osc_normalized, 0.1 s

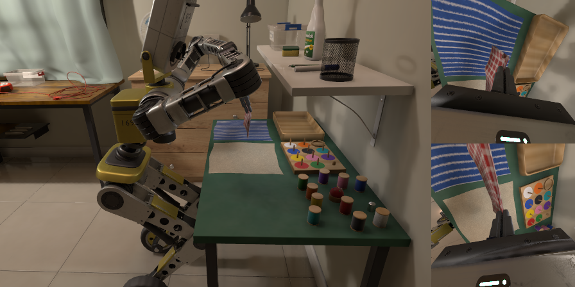R 364 10 881, 36 -3 -93, 93 -6 36, 2. L 375 199 881, 36 -2 -93, 93 -5 36, 2. Base. Camera 246 -1012 1212, -1 91 -42, 100 0 -3

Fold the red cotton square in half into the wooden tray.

[0.052, 0.072, 0.005, -0.009, -0.086, 0.006, 0.99, 0.052, 0.069, 0.004, -0.004, -0.081, -0.001, 0.98, 0.000, 0.000, 0.000]
